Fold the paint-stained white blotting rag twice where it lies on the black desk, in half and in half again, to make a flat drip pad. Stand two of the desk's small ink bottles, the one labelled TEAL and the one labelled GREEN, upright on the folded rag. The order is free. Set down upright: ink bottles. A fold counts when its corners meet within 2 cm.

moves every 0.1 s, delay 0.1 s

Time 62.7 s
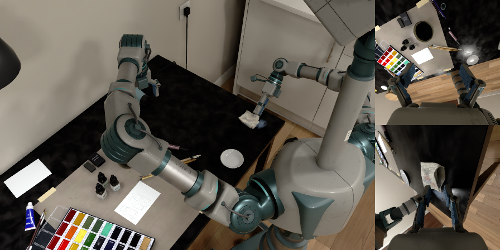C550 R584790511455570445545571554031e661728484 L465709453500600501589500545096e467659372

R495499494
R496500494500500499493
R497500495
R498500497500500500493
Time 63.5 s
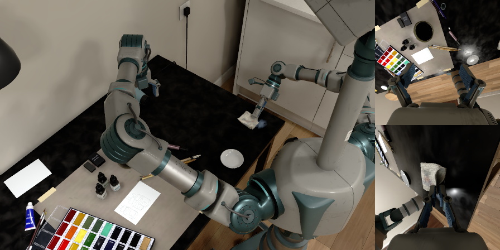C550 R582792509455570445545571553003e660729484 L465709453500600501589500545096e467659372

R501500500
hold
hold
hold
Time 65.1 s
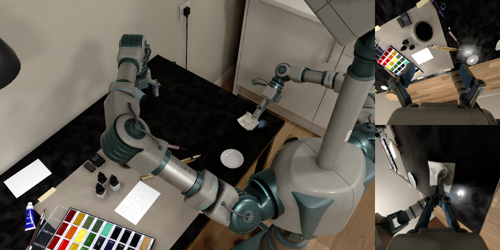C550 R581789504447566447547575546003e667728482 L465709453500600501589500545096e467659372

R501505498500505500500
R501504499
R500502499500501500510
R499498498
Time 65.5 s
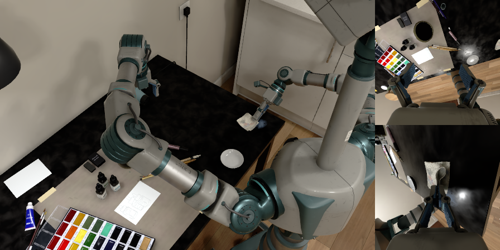C550 R581791504444566450550575544003e669729481 L465709453500600501589500545096e467659372

R499495497500500500511
R499494498
R500495499
R504493503
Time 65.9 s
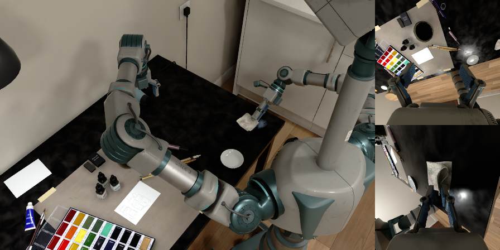C550 R581790504444566450550575543016e670729481 L465709453500600501589500545096e467659372

R508490507501500500504
R509486509503500498500
R508483508505500495508e500485504
R503478505509500490500
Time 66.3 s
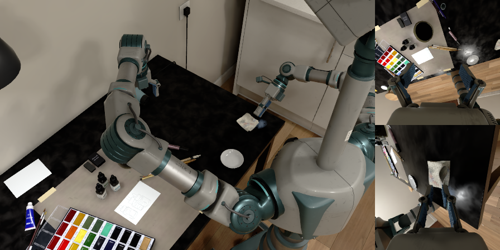C550 R584786507445568452551573545023e671727481 L465709453500600500589500545096e467659372

R497475502513499485518
R492478500515498484500
R489483498516497484528
R486486496516497484500
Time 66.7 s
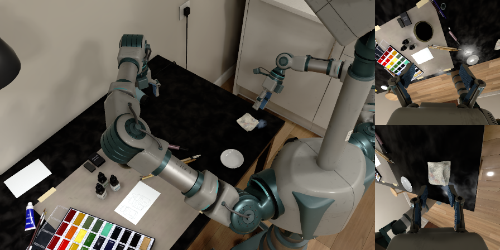C550 R582777508462586466563551558048e670717483 L465709453500600501589500545096e467659372

R484487496516496484530
R483487495516496484500e465478510
R483487495516496484524
R485487495514497486500
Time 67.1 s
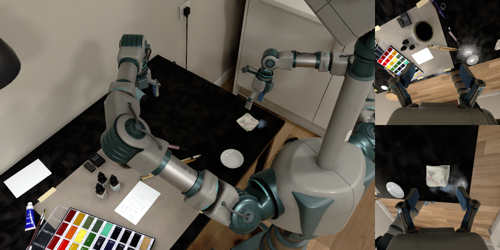C550 R575772507486598487569519570086e659708487 L465709453500600500589500545096e467659372

R488490496511498489500
R494494498506499494500
R499497499502499498500
hold
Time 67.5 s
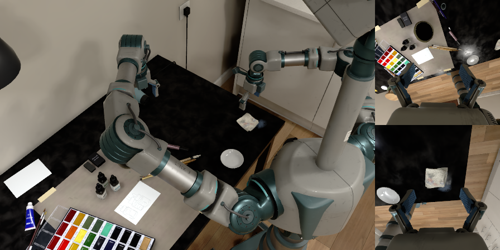C550 R570769506500600500568500573096e648702489 L464709453500600501589499545096e467659372

hold
hold
hold
R510496499 L499505493500499500500e493509498
R520492500500501500500 L496514486500498500500e486518491
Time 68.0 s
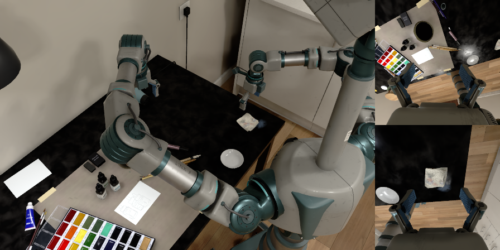C550 R570769506500600500568500574096e648702489 L465709453500600501589499545096e467659372

R533487501 L492524477500496500500e479528483
R543484501500501500500 L489532471500494500500e476535477
R549482501 L487536467500493500500e479534472
R551481501500501500500 L487538465500493500500e484530471
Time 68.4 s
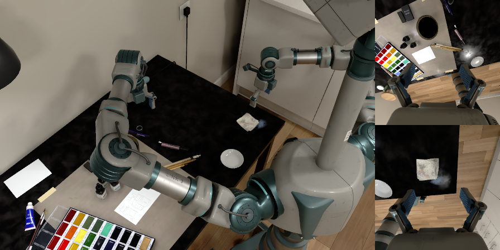C550 R583764507500600500569500573096e661700487 L461719444500600501586500550096e459670364

R552481502499502500500 L487538466500493500500e486532470
R552481502 L486538466499493500500e489532471
R552482502499501499500 L486539465499493500500
R552482502500501499500 L487539465500493500500e495532470
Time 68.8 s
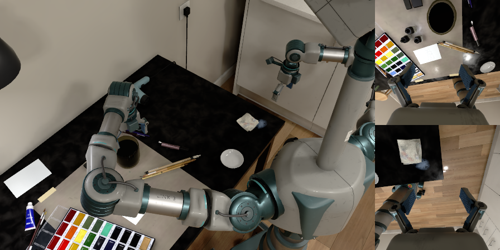C550 R605757507499600500570501571096e681699478 L454736430500600501580500559096e452684349

R550482502500502499500 L487538466500493500500e497532471
R545483501 L486538466499494500500e500528473
R535487501 L487537467499494500500
R523492501 L488534470500494501500
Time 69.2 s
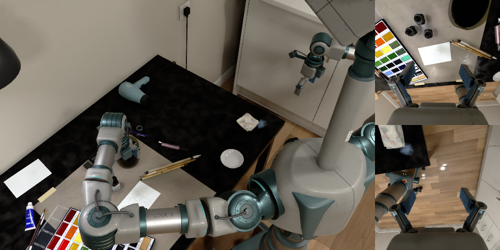C550 R626749508499600500572501570096e696700467 L448754415500600500574500567096e451697335

R511495501 L490524477500495501500
L494515484500497500500
L497507493
hold
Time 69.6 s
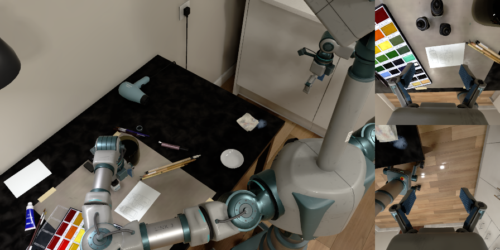C550 R633747508500600500572500570096e699701464 L443766405500600500569500572096e453704326

L501498500
R501498499
L501498499
hold
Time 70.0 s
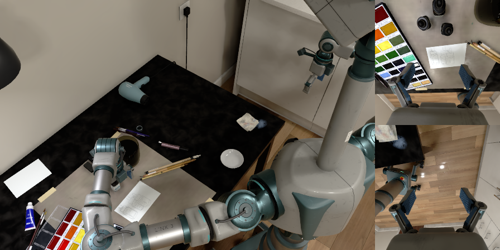C550 R633747508500600500572500570096e699701464 L443767405500600500569500573096e453705325

L501497499
hold
L501497499
hold
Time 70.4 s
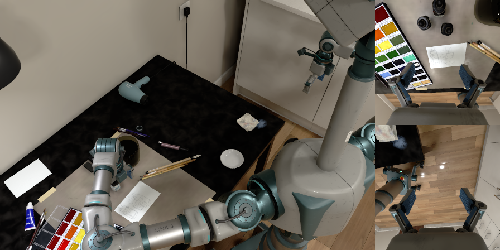C550 R633747508500600500572500570096e699701464 L443766404500600500569500573096e453705325

hold
L501499499
L499499503500499500487
L495499510500498500500
L489500519500496500460
L484501527500494500500
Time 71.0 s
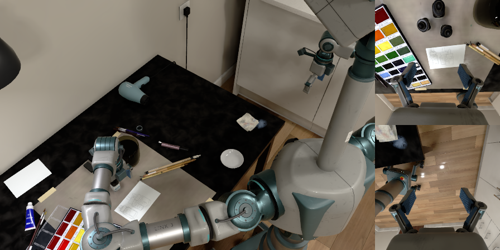C550 R633747508500600500572500570096e699701464 L442766407500600500568500573085e452704327

L484506529500494501472
L487514524500495501500
R501499499 L492519515
L497520506
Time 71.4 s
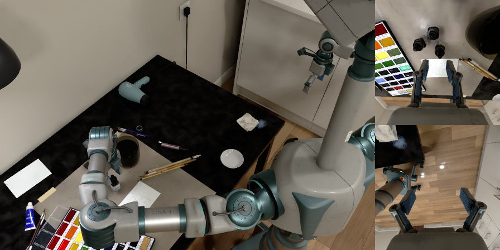C550 R632747508500600500572500570096e699701464 L435770418500600499562501579040e450700341

L500518500
L500515498
L500510498
L501504499
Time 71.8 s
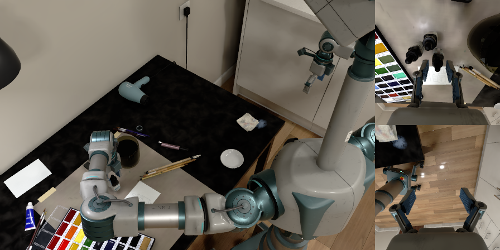C550 R633747508500600500572500570096e699701464 L434778420500600499561501579040e449702345

hold
L501498499
L501498499500499500472
hold
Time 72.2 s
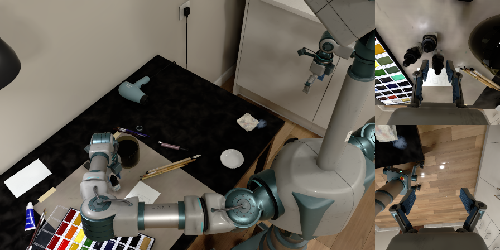C550 R633747508500600500572500570096e699701464 L434780420500600500561500579040e449702345

hold
hold
hold
hold
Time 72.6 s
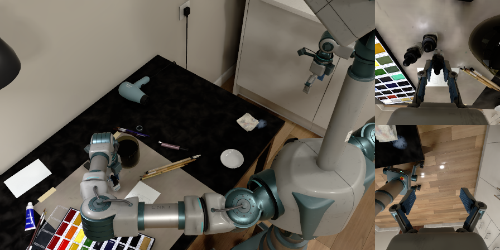C550 R633747508500600500572500570096e699701464 L434780420500600499560501580025e449702345

hold
hold
L500489499
L500479499
L501468499
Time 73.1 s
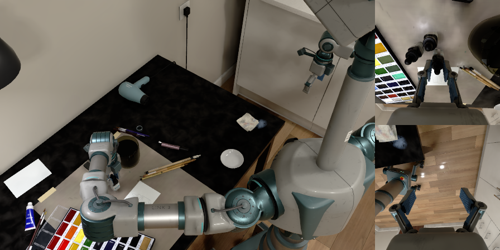C550 R632747508500600500572500570096e699701464 L434777420500600500560500580025e449702344

L502460500
L504456501e501488501
L509457503e501487503
L522466508500501500500e501487507
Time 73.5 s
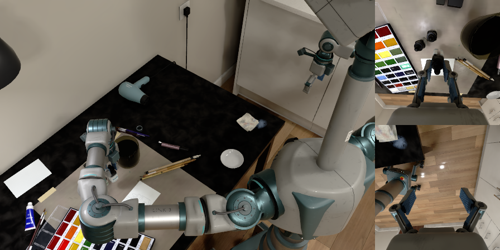C550 R632747508500600500572500570096e699701464 L435760420500600500560500580025e450698342

L536478513500502500500
L545488517
L549494518500502499500
L550498517
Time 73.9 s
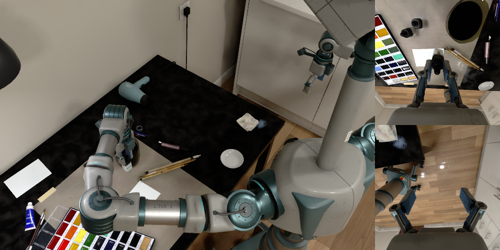C550 R632747508500600500572500570096e699701464 L451753426499600500562501578025e450694345

L550499518501502499500e502488527
L549499520
L548499522500502499500
L547499523
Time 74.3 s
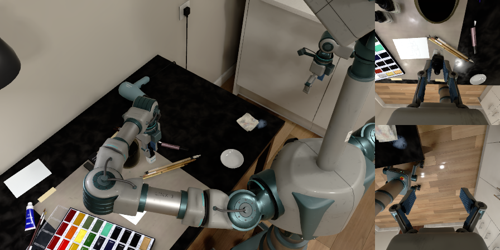C550 R633747508500600500572500570096e699701464 L472752434500600500564500577025e451689356

L547499525e509490542
L546499527501501500500e512490544
L544500528e515491545
L543500529501501499500e519492546
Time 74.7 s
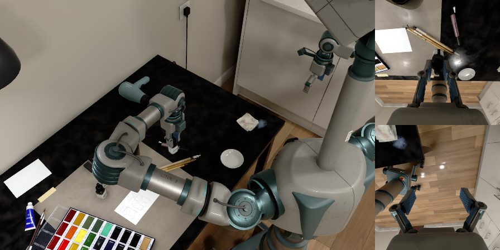C550 R633747508500600500572500570096e699701464 L493753446499600499565501576025e455685374

L542499531501501499500
L541499532
L541499532501501499500
L540499532e529500542
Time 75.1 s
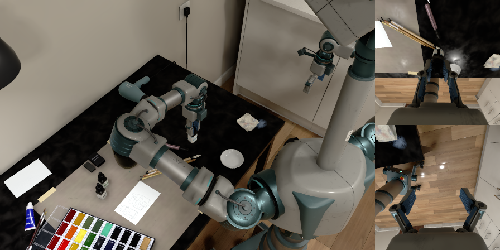C550 R633748508500600500572500570096e699701464 L511753459500600499566501575025e464682393

L540499532501501500500e532501541
L541499532e534501538
L541499532
L540500532501501500500
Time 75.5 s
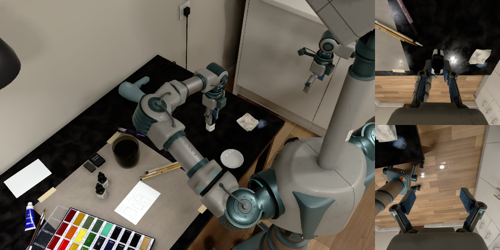C550 R633748508500600500572500570096e699701464 L529753473500600499567501574025e478682410

L540499532
L540499532501501499500
L540499532
L540499532502501500500
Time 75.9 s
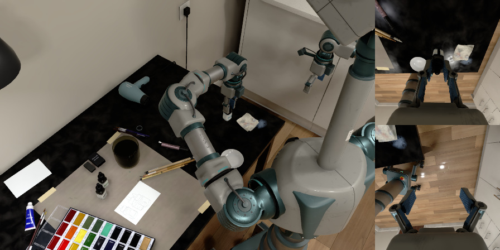C550 R633748508500600500572500570096e699701464 L547754487500600499568501573025e495685424

L539499532502501500500
L538499530
L534498527
L525498520502501500500
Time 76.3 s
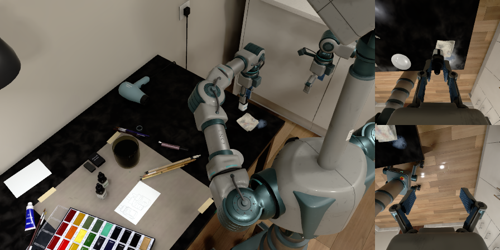C550 R633748508500600500572500570096e699701464 L565754500500600499569501572025e517691433

L515498513
L506498506
hold
hold
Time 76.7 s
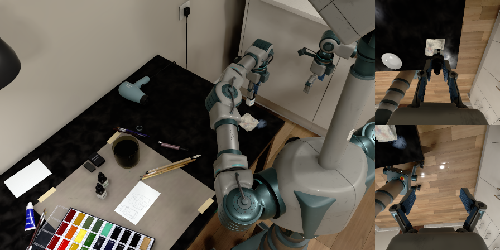C550 R633748508500600500572500570096e699701464 L571754506500600500570500572025e530694436

hold
hold
hold
hold
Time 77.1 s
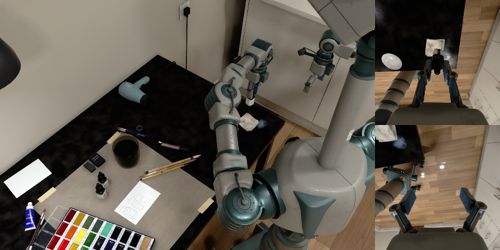C550 R633747508500600500572500570096e699701464 L571754506500600500569500572025e530694436

L498499497
hold
hold
hold
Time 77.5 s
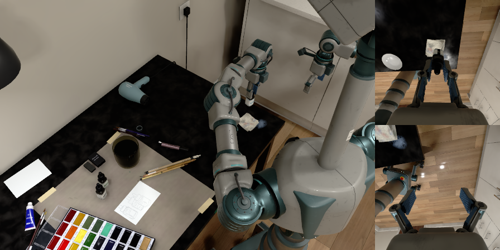C550 R633748508500600500572500570096e699701464 L570754506500600500569500572025e529694436

L499506496
L499516495500499500500
L498525495
L498531496e504517503
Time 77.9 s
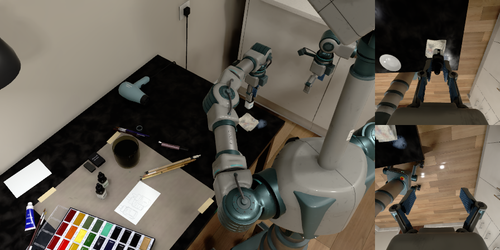C550 R633748508500600500572500570096e699701464 L570759505500600500569500573025e528696436

L499532497e507518503
L500527498
L500518498
L500512497500500500500
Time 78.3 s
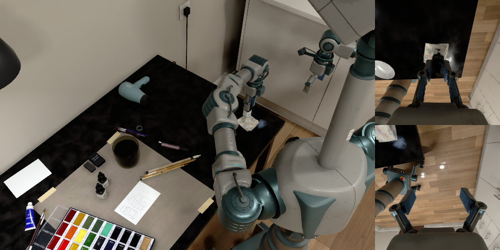C550 R633748508500600500572500570096e699700464 L570773505500600500569500573025e528702437

L499509498
L499509498
L500508498
L500506498
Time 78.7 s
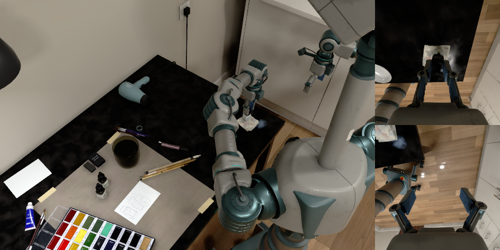C550 R633748508500600500572500570096e699701464 L570778505500600500569500573025e529706437

L499503498
hold
hold
L499498498
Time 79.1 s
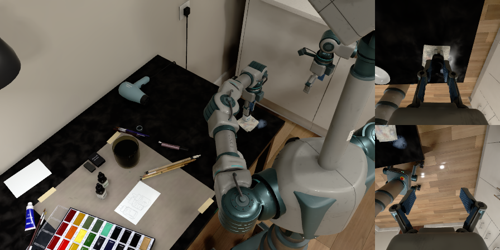C550 R633747508500600500572500570096e699700464 L570779505500600500569500573025e530707437

hold
hold
hold
hold
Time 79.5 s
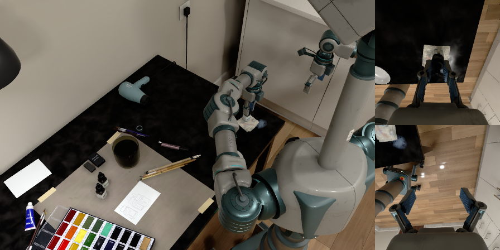C550 R633748508500600499572500570096e699701464 L570779505500600500569500573025e529707437

L499498498
hold
hold
hold
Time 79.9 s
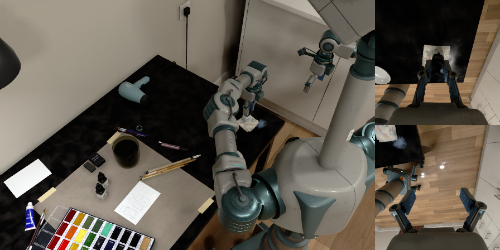C550 R633748508500600500572500570096e699701464 L570779505500600500569500573025e529707437

L500499498500500500525
hold
hold
hold
